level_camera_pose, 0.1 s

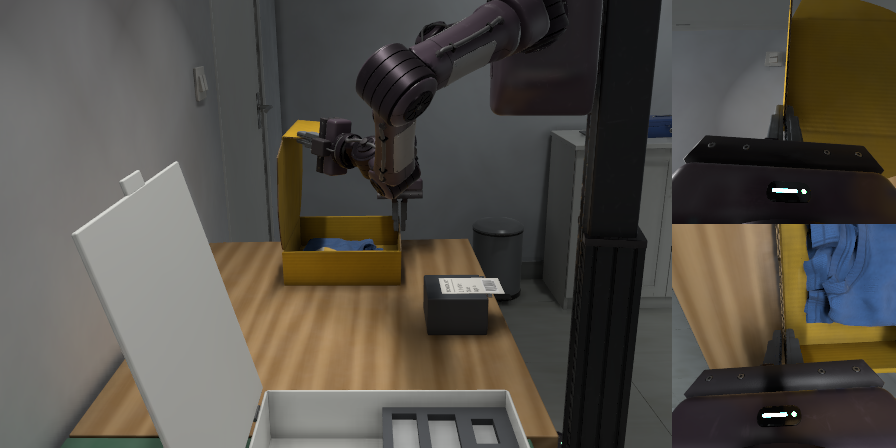R 144 483 1546, -1 100 -7, -100 0 5, 6. L -76 225 1371, -67 -8 74, -12 99 1, 3. Base. Camera 554, -1 29 96, 100 3 0
R536621636499600493400500505006 L481556593433492574488599501003 B500500500

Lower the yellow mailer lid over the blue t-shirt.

R536621636500600493400500505008 L481558593434484574478598501005
